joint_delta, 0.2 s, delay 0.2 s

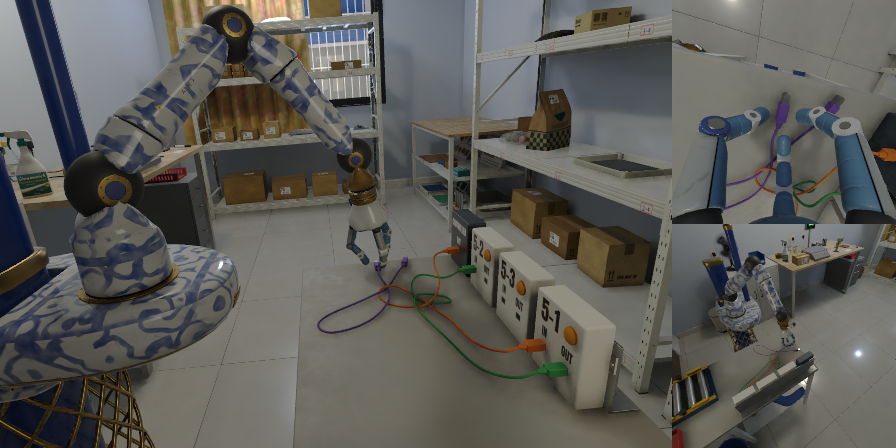R joints -40 43 -19 105 -149 -26 -165, 518 217 834, 16 9 -98, 95 -28 13, 35, tips 0 -28 147, 21 12 147, -21 12 146. Torso joints 538. Base. Camera 409 -656 1224, 2 95 -32, 100 -5 -8

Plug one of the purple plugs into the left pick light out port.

R467442456496463434536491t500504499i496498500m504498500 B500500500
